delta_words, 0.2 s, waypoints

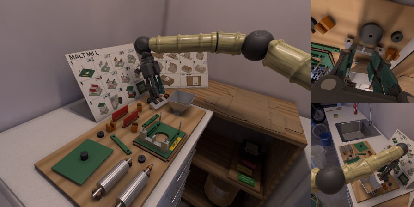R 41 362 748, 36 89 -29, 61 0 79, 39. Base. Camera 1363, 4 50 87, 100 -9 0

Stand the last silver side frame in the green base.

R right 5 down 13 near 3 tipaway 0 close 20 B500500500
